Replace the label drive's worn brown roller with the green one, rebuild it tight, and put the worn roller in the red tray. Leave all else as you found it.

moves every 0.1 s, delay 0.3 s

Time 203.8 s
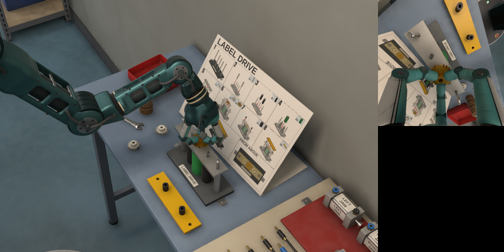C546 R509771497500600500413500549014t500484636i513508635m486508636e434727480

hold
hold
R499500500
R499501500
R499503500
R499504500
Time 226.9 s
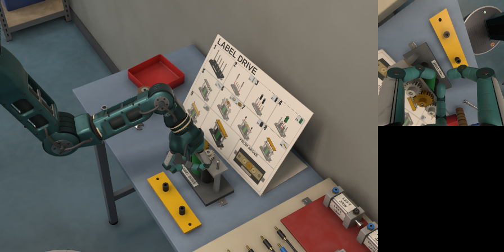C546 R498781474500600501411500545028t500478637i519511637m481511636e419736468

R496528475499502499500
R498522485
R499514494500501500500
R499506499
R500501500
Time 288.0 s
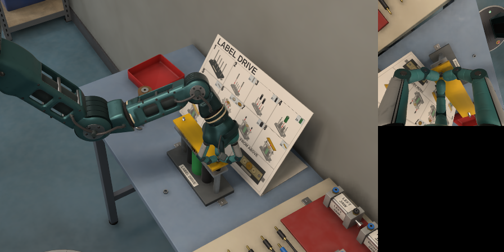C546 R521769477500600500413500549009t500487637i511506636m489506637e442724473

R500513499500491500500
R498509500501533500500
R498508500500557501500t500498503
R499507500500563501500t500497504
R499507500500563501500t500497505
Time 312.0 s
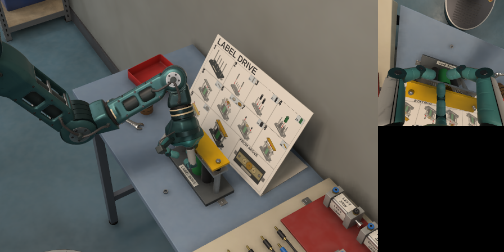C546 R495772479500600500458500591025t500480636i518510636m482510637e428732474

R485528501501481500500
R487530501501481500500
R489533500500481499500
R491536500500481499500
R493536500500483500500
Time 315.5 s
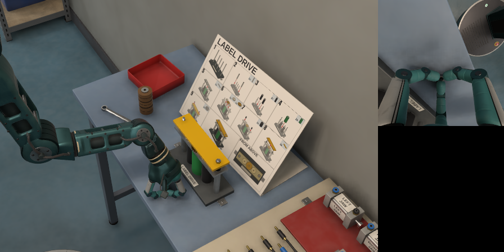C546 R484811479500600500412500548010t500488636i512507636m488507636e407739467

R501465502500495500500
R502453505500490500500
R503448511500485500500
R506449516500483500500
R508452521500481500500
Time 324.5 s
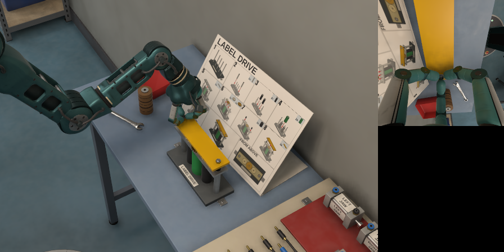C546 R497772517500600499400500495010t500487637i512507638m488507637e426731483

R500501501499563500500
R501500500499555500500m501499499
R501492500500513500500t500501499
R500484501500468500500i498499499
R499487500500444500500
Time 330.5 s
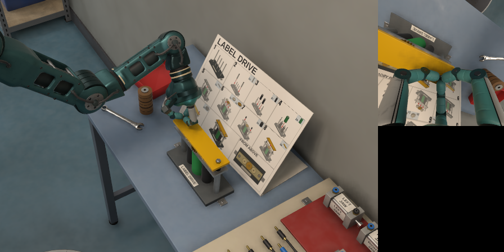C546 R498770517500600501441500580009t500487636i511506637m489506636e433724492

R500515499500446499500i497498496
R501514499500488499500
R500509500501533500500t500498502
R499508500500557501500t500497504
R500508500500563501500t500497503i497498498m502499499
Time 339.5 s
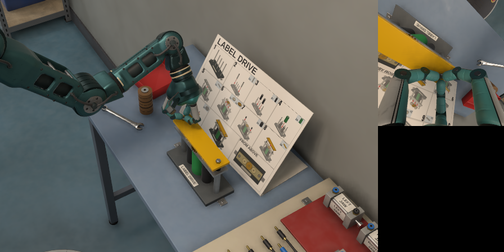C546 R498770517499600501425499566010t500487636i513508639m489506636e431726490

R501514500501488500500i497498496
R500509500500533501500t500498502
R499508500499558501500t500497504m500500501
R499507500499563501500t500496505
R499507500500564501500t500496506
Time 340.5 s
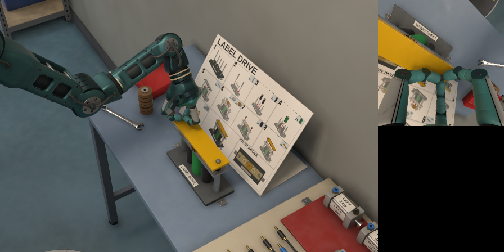C546 R498772517500600501451499587009t500490634i512507637m488507637e435722493

R499508498500438500500t500502497i501500500
R500515498500446499500t500503496
R500513499500488499500
R500508500500534500500
R500507501500558501500i503502505
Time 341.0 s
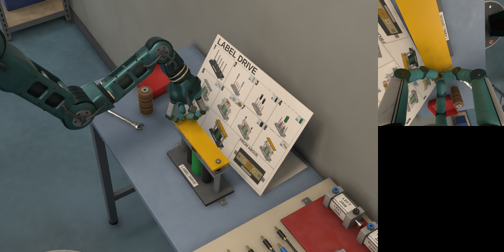C546 R497771517499600500400499506010t500485639i510506636m489507637e426731483

R501506501500563501500t500501500
R501506501500563501500i504502507
R501504501499556500500m501499499
R501497501498514500500t500501499i505503508
R501490501499469500500i505503508
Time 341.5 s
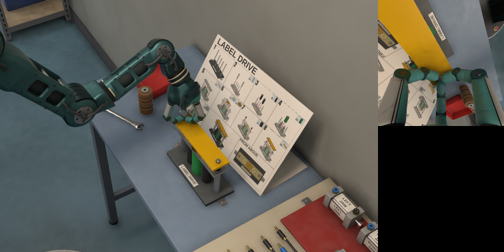C546 R497772517500600501425499566008t500487637i509505632m488507637e433724491

R499492500499444501500i505503507
R499495498499443500500i502501501
R499498498500463499500t500499500i498499497
R500499498500486499500
Ri498499497
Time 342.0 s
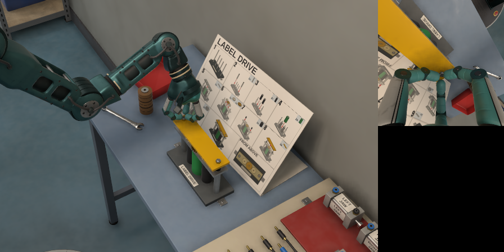C546 R498769517499600500413499549011t500488636i514508641m489506636e429728488

R501501501
hold
hold
hold
R498500499
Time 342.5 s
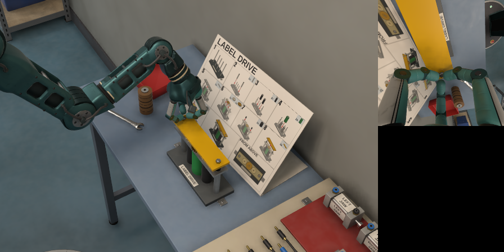C546 R498769517500600500404500528010t500487636i512507637m489506636e428729486

R499500500
hold
hold
hold
R500509499500475500500
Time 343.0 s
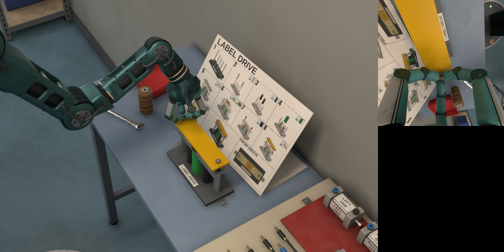C546 R497769517500600500404500528010t500487636i512507637m489506636e428729486

R500516499500458500500
R500513499501489500500
R500506500501533500500m500500501
R500503501500557500500t500501500i499499500
R500503501499562500500
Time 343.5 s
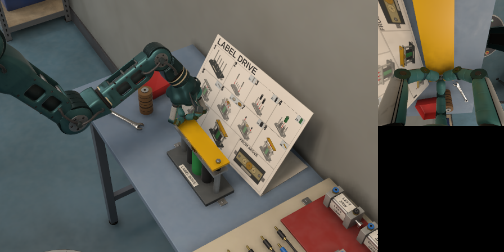C546 R497773517500600499400500495010t500487636i512507637m489507636e426731483

R500503500499563500500
R500501500499555500500
R500494500499514500500t500502501
R500487500500468500500
R500488500500444500500
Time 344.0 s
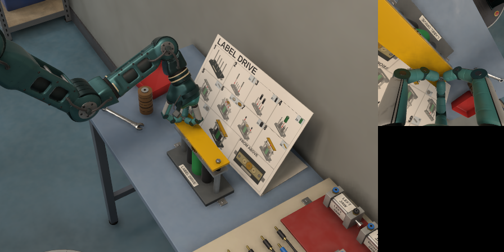C546 R497773517500600501441499581010t500486636i512507636m489507636e435722493

R499495499500439500500
R499508499500438500500t500499500
R500516499500446499500
R501513499500488499500
R500509500500533500500i501501501
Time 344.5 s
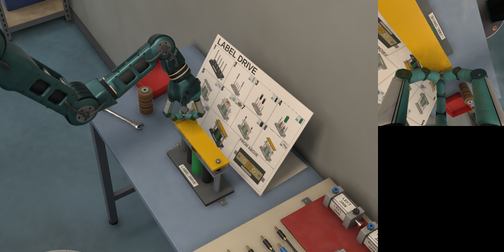C546 R497769517499600500404499528008t500488637i511506637m489506637e427730485

R499508500500557501500t500497503i502501503
R499508500500563501500t500496503i503502503
R499508500500564501500t500496504i503502504
R500506500499556501500t500495504m500500499
R500499500499514501500t500495505i504502505
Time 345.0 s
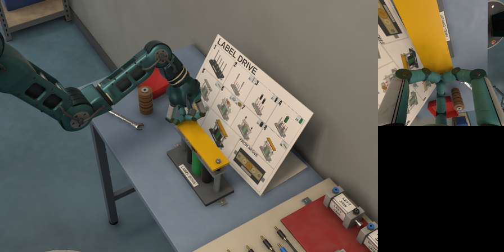C546 R497772517501600501412500548006t500490634i509505634m489506637e430727489

R500492501499469501500
R499492500499444501500i504502504
R498496498500439500500t500501499i501501501m500500501
R498507498500438500500t500502498i499499498
R500514498500447499500
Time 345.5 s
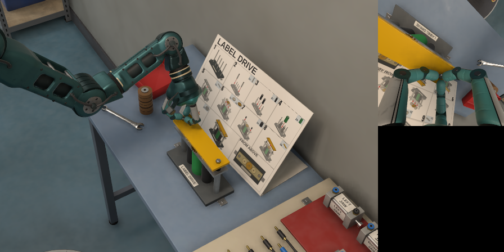C546 R498770517500600500425499567011t500485638i512507638m489506636e431726490

R501513499500488499500
R500507500501533500500
R500503501500557501500t500501500
R500503500500563500500i499499500
R500503500499564500500
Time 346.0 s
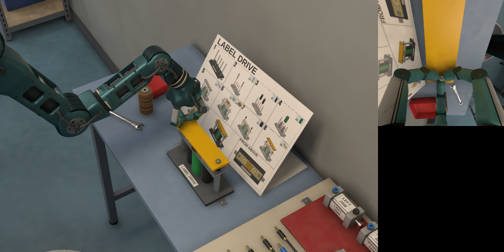C546 R497773517500600500400500507010t500486637i512507637m488507637e426730484

R500502500499556500500t500501500
R500494500499514501500
R500487500499468501500
R500489500499444500500i498499499
R499496499499439500500
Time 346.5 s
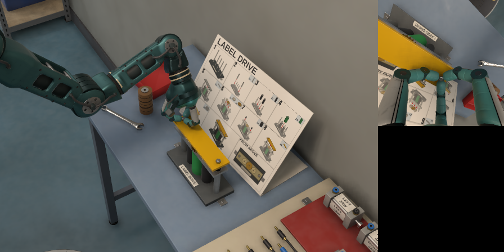C546 R497773517501600501451500587010t500487637i512507637m488507637e435723493

R498507498500439500500i500500499
R500515498500447499500
R501513499500488499500i501500500
R499508500501533501500t500498502
R499508500500557502500i502501503
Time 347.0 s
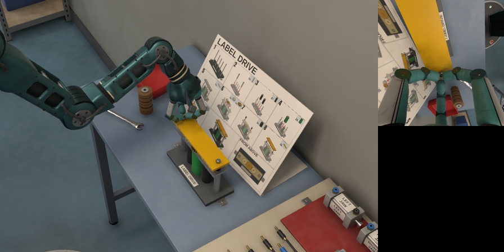C546 R497771517500600500400500507008t500488636i510506636m489506637e426731483

R499508500500563501500t500497503
R499507500499564501500t500496504i502501504
R499506500499556501500i503502505
R500499501499514501500t500496505
R500492501499469501500t500495505i504502505
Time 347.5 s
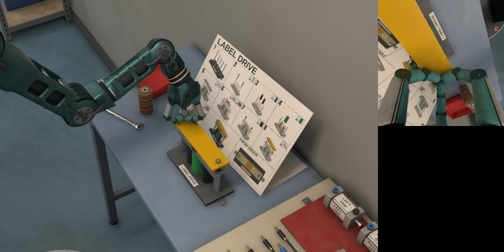C546 R498772517501600501425500566007t500489634i510506634m489507637e433725491

R499492500499444501500t500497503
R498496498499439500500t500501499i501500500
R498507498500438499500t500502498i499499498
R500514498500447499500t500502498
R501513499500488500500
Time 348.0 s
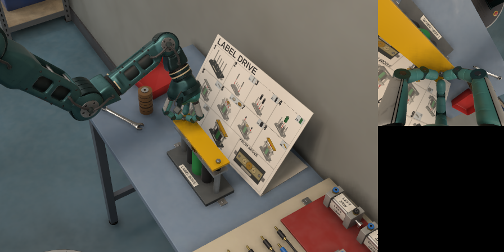C546 R498769517499600500412499548012t500485639i513507639m489506637e429728487

R500506500501533500500
R500504501500557500500t500501500
R500503500500563500500
R500503500499564501500t500501500
R500502500499556501500i499499500m501500500
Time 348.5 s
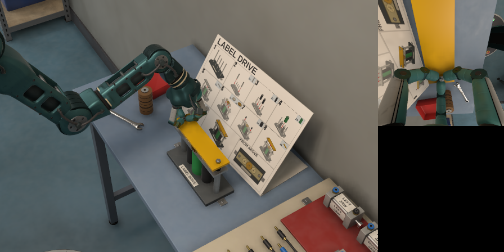C546 R497773517500600501404500527010t500487637i512507636m488507637e428729487

R500495500499514500500
R500488500499468500500
R499488500499444500500i498499499
R499494499499443500500
R499499498500463499500
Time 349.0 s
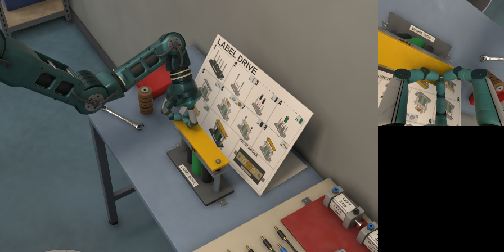C546 R497772517500600501441499580010t500487637i512507637m489506637e433725491

R501500499500486499500i501500500
hold
hold
hold
R499500499
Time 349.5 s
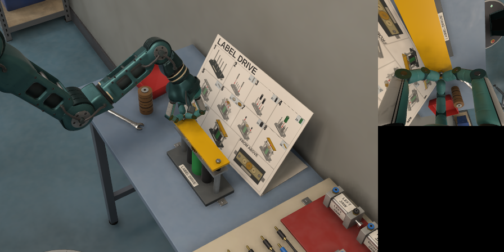C546 R497769517501600500404501528008t500488637i511506636m489506637e428729486

R499500498
R499500498
hold
hold
hold
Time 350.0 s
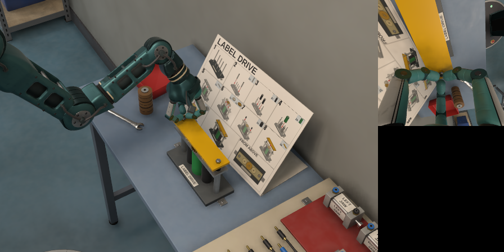C546 R497769517500600500404500528009t500488636i511507636m489506637e428729486

R500509500500475501500
R500515500500458501500
R500512499500489500500
R499508499500533500500t500498502
R499508500500557500500t500497503m498501503
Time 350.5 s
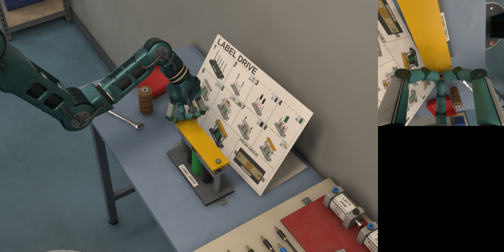C546 R497771517499600500400499506008t500488635i511507636m490506636e426731483

R500507500500562500500
R500507500499563501500t500496504m497502504
R501505499499555501500t500496505
R501498499499513501500m496502505
R500492499499468501500t500495506m495503505
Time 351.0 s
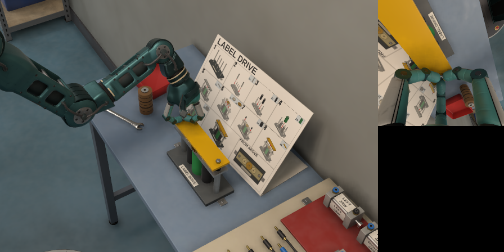C546 R497772517501600501425500567006t500489634i511507636m491505634e433725491

R500492500500444501500
R499496499500438500500t500500499m499500500
R499506499500438499500t500502497m502499498
R500514499500447499500
R501512500501488499500
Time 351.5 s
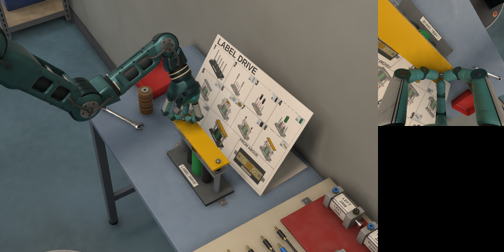C546 R497770517499600500413499548013t500485640i511507637m487508639e429728487

R500507500501533500500t500501500
R500504500500557500500
R500503500500563500500m501499500
R500503500500564500500t500501500i499500500
R500502500499555501500
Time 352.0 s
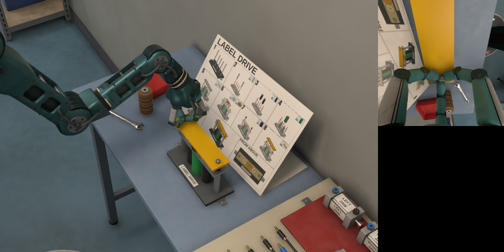C546 R497773517500600500404500527010t500487636i511507636m488507636e428729486

R500495500499514501500
R500488500499468500500m502499500
R500489500499444500500t500501500i499499500
R499496499499439500500m501500500
R499507498500438500500m499500500
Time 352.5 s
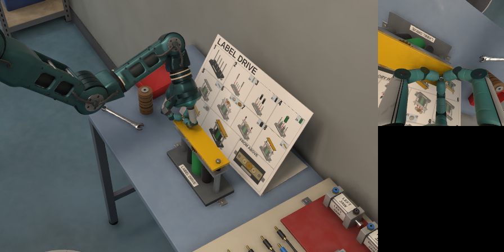C546 R497772517500600501441499581010t500487636i511507637m489507637e433725491

R500514498501447499500
R501512499501489499500
R499508500500533501500t500498501
R499507500500557502500t500497503
R500507500499563501500m498501503
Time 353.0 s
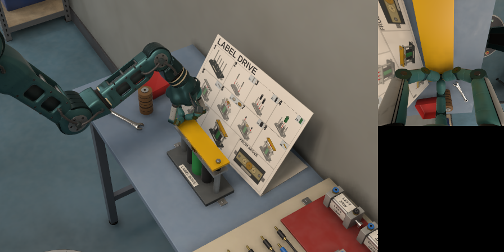C546 R497772517501600500400501495006t500489634i511506637m490506635e425731483

R500507500499564501500t500497504
R500505500499555501500t500496504i500500499m497502504
R500498500499514501500t500496505
R500492500499469501500t500495505m496502504
R500492499499444500500t500496504m497502504
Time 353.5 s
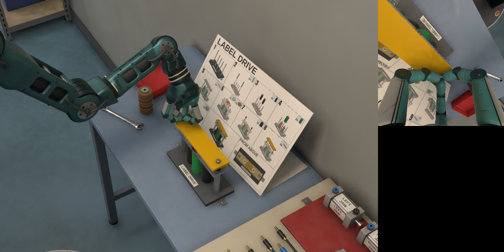C546 R497772517501600501441499581006t500489634i511506637m491505634e435723493

R499495498499443499500t500500499m499500500
R499498498500463499500t500502498i500500501m501499499
R500499499500486500500m502499498
hold
hold
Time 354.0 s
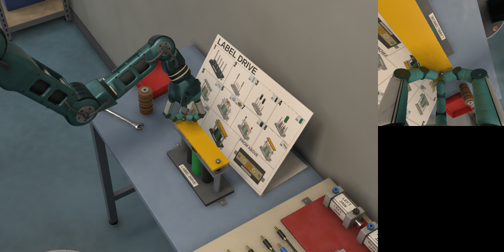C546 R497769517500600500406500533012t500485638i511506636m487507638e428729486

hold
hold
R498500499500484500500t500495500i505503500m495503500
R499500499500467500500
R500500499500460500500
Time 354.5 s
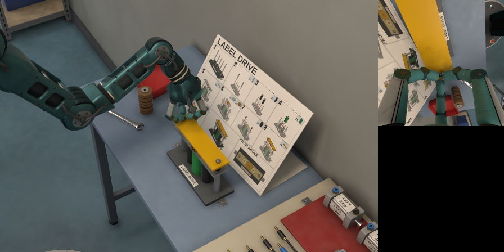C546 R498769517500600500404500528010t500486637i511507637m489507637e428729486

R501501500501463500500
R501508500501476500500
R500513500
R499511500
R500504500500500499500m500500499
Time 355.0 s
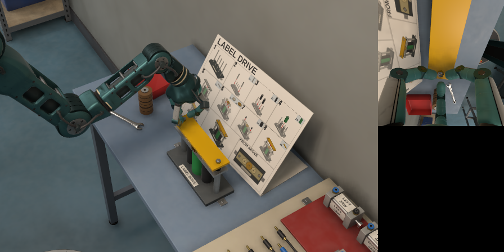C546 R497770517500600500403500474020t500482637i516509637m484509637e426732481

Rt500499500
hold
hold
hold
Rt500505500i496498500m504498500
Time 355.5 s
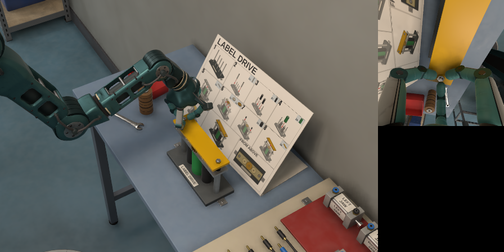C546 R497773517501600500405501470021t500481636i516509636m484509636e425732480

hold
Ri496498500
Rt500504500i496498500m504498500
Rt500504500i496498500m504498500
Rt500499500i496498500m500500501
Rt500503497i495497496m505497496
Rt500508493i489493490m512493490
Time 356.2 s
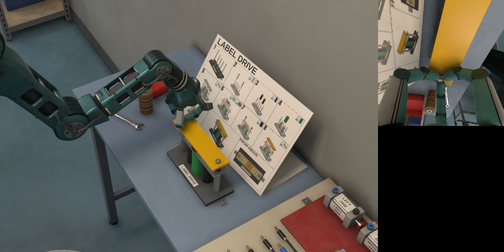C546 R497773517501600500405501470009t500488637i511506637m488507637e425732480

Rt500513490i484491485m517490485
Rt500511492i485491487m516491487
R500501500500509500500
R500501500500525501500
R500501500500538501500
R500501500500542500500
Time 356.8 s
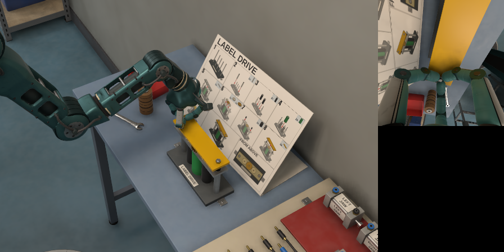C546 R497773517500600500404500471008t500488635i510506636m489507635e425732480

R500501500500542500500
R500501500499542500500
R501501500499543500500
R501501500500543500500
R501501500500542500500
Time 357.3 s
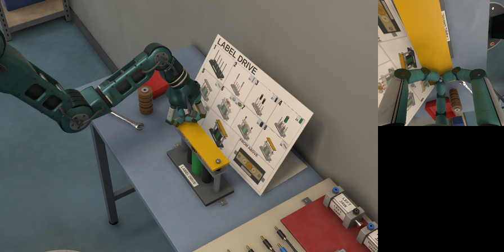C546 R497773517500600501407500538008t500488635i510506636m489507636e429728487

R501501500500542500500
R501501499499534500500
R501501499500518501500
R501500499500505501500
hold
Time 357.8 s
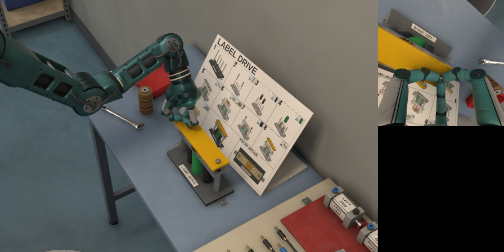C546 R497773517501600500459500591008t500488635i510506636m489507636e437721494

hold
Rt500506497i492495494m509495494
Rt500499500i499500500m501500500
R501499499i501500500m499500500
R501498499t500498500i502501500m498501500
R501493500t500497500m498501500
